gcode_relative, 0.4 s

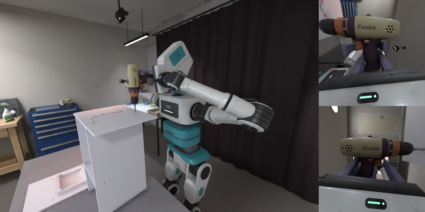R 355 84 677, 10 99 0, -11 1 -99, 90. L 317 41 699, 1 -100 6, 18 6 98, 47. Base. Camera 652 725 703, -50 -84 -22, -85 52 -3

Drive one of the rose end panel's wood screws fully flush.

T1 G91 G1 X0.1 Y0.1 Z1.8 A0.0 B-0.5 C0.0 S89.7
T2 G91 G1 X-0.7 Y0.5 Z1.0 A-0.2 B-0.6 C0.1 S36.9
